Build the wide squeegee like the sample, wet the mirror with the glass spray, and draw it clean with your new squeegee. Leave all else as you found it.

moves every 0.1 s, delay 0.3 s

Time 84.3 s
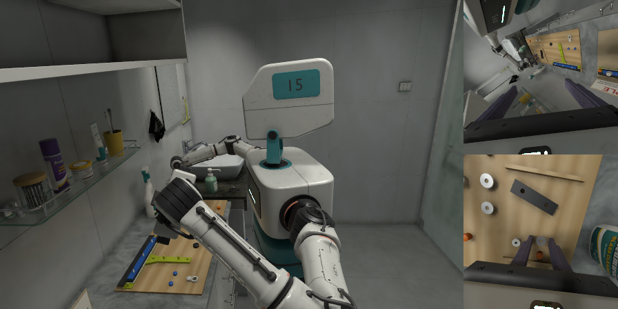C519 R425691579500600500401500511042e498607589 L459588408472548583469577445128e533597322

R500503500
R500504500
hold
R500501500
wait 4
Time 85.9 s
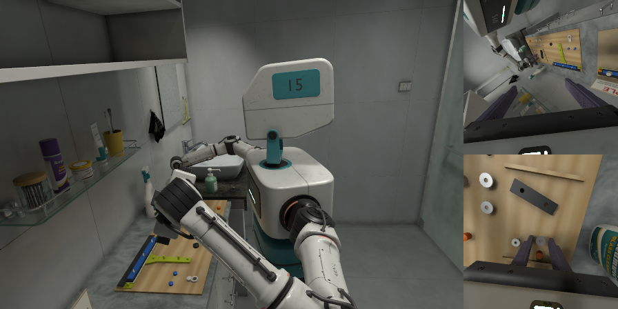C519 R425691579500600500401500511031e498607589 L459588408472548583469577445128e533597322

R500495500500500500492
R500488500
R500481500
R500472499
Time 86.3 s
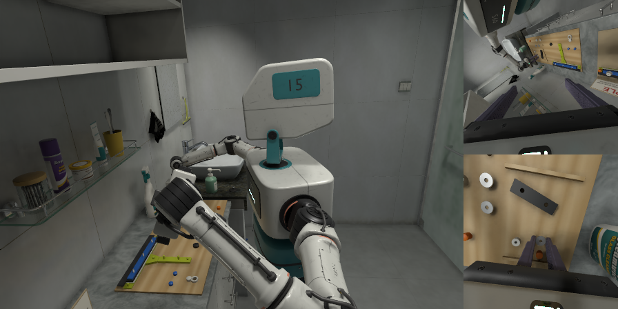C519 R425691579500600500401500511027e498607589 L459588408472548583469577445128e533597322

R500466497
R499466493
R496471486
R492480474
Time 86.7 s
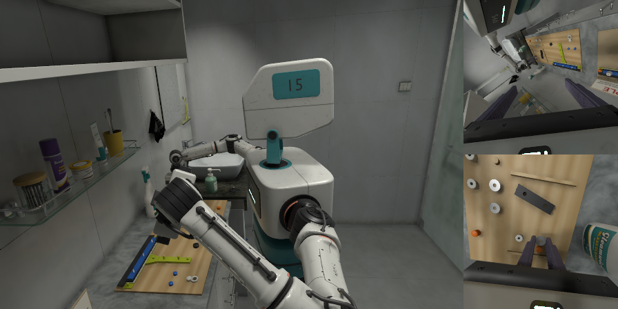C519 R425682579500600500401500511027e499606590 L459588408472548583469577445128e533597322

R490488463
R488494455
R486498450
R486500448e472496482
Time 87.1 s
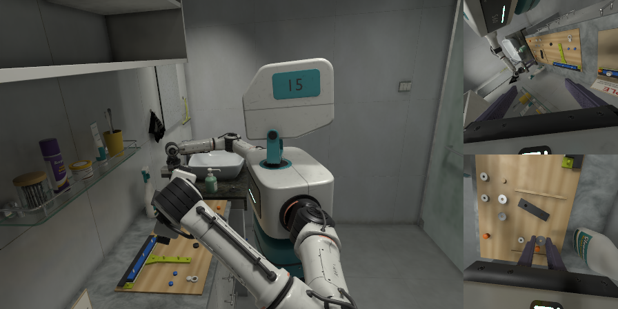C519 R423669571500600500401500511027e497604589 L460588408472548583469577445128e533597322

R486500447e472494480
R486500447
R486500448
R485500448
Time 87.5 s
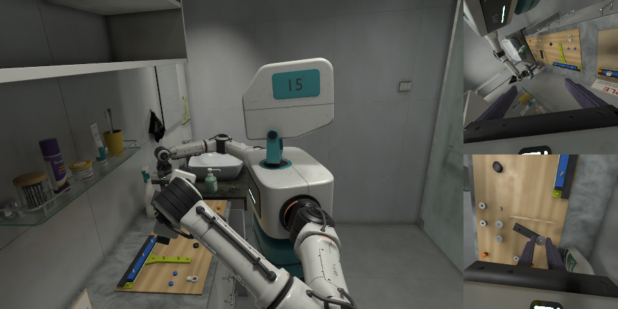C519 R416668549500600500401500511027e486603583 L459588408472548583469577445128e533597322

R486500448
R487502451500501501500
R488505456
R491510466
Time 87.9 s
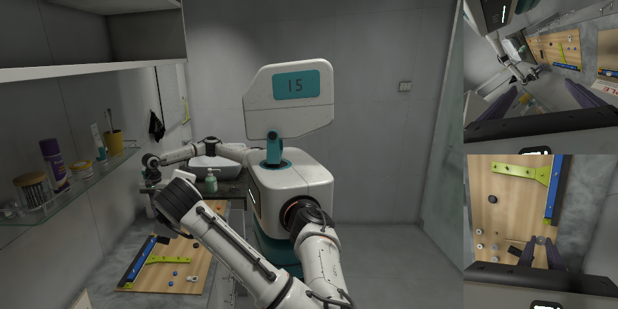C519 R410668526501600500401501511027e472602571 L459588408472548583469577445128e533597322

R493514476
R496518487
R498519495
R499515499
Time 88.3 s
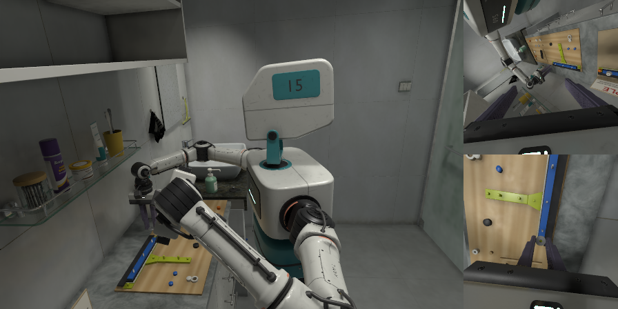C519 R405671510500600500401500512027e463603559 L459588408472548583469577445128e533597322

R500510500
R500505500
R500502500
hold
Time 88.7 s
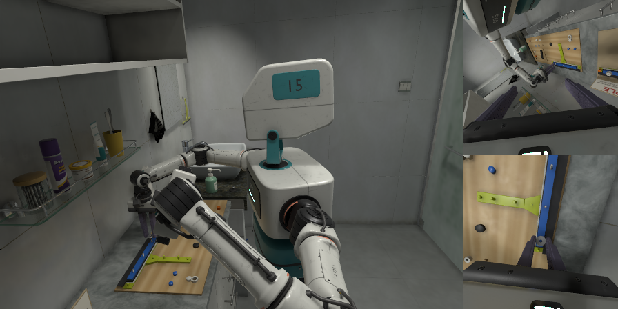C519 R404678507500600500401500512027e461606556 L459588408472548583469577445128e533597322

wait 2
R500501501
R500502501
R500504501
R500505500
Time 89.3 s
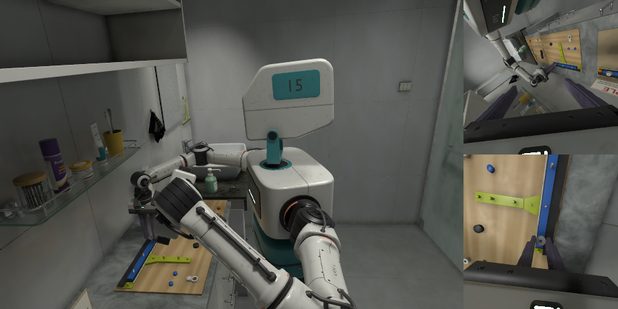C519 R404679507500600500401500512027e461607556 L459588408472548583469577445128e533597322

R500505500
R500505500
R500506500
R500506500
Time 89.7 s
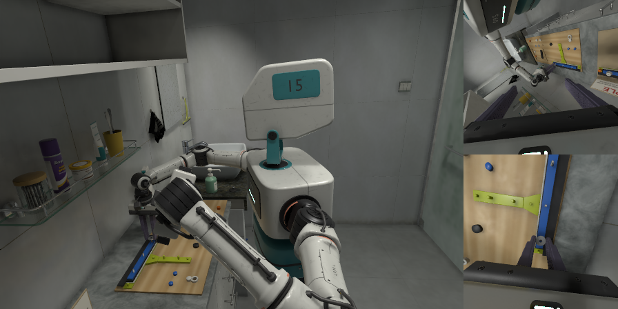C519 R404681507500600500401500512027e461607556 L459588408472548583469577445128e533597322

R500505500
R500505500
R500505500
R500504500
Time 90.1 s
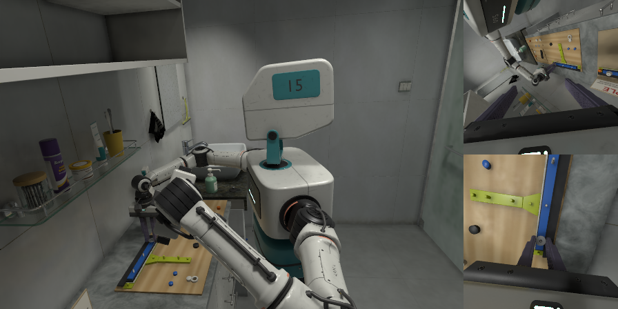C519 R404684507500600500401500512027e461608556 L459588408472548583469577445128e533597322

R500503500
hold
hold
hold
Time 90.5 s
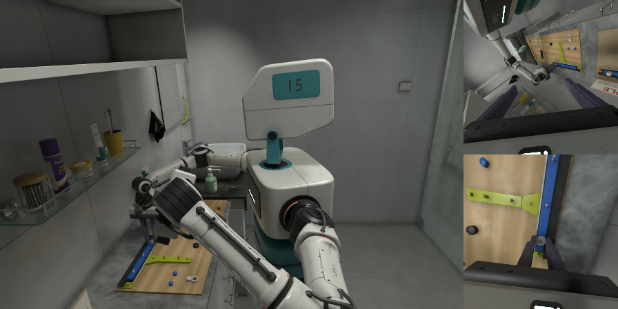C519 R404685507500600500401500512027e461609556 L459588408472548583469577445128e533597322

R500502500500500499510
R500502500500500499509
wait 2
R500499500
R500497500
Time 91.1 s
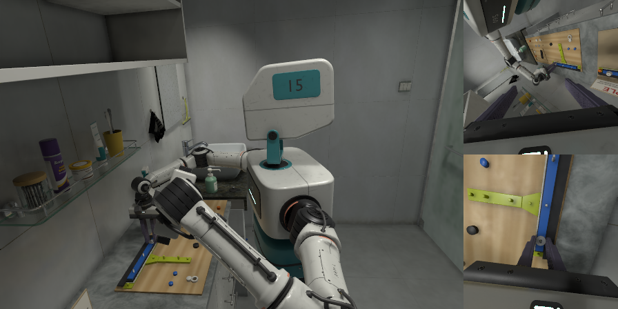C519 R404685507501600500401501512035e461609555 L460588408472548583469577445128e533597322

R500492500
R500485500
R501478501
R502472501
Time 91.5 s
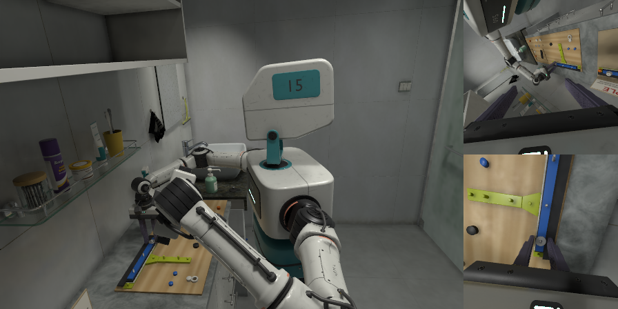C519 R404685507501600500401501512036e461609555 L459588408472548583469577445128e533597322

R507472505500500500506
R513476510
R522483518e516489524
R531490525 Le501498500
